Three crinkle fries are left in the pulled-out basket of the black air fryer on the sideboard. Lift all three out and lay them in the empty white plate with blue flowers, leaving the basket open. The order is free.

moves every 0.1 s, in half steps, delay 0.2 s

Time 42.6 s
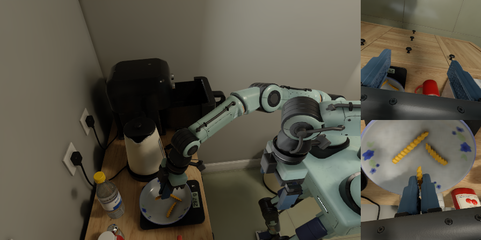C541 R476669347464592485544503410009e561605393 L553629326500600500509500400094e623561303

hold
hold
R500514500
R499528502
R499544502
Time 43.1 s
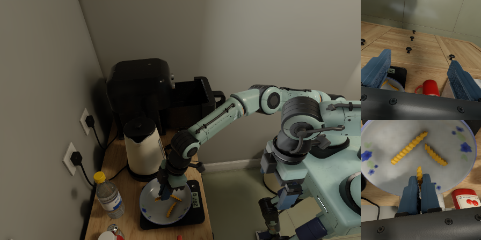C541 R475669346464592485544503410009e561606393 L553629326500600500509500400094e623561303

R499548502
R500542500
R500534500
hold
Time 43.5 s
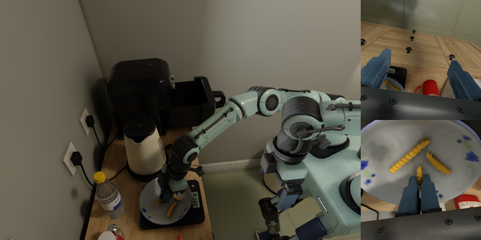C541 R475676347464592485544503410009e560608393 L553629326500600500509500400094e623561303

hold
R500504500
hold
hold
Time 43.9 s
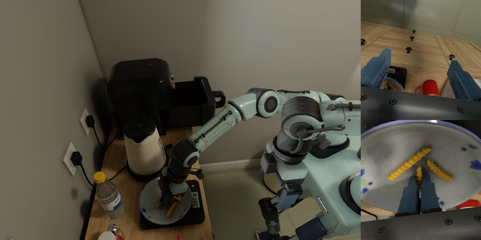C541 R475679347464592485544503410009e559609393 L553629326500600500509500400094e623561303

hold
R500500500500500500509
hold
hold
